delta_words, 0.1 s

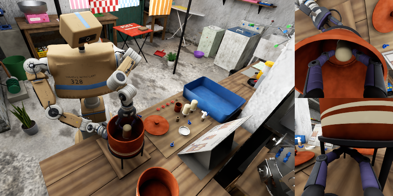R -71 804 554, 90 -17 -41, -41 2 -91, 0, tips 0 -7 145, 0 7 146. L -52 684 547, 0 100 0, 93 0 37, 42, tips 0 29 146, 0 -30 146. Base. Camera 907, 6 65 76, 100 -9 0

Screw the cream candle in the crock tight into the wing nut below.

R right 0 tipaway 0t500525485i500462473 L right 2 cw 22 close 22t500501500i500501500 B500500500
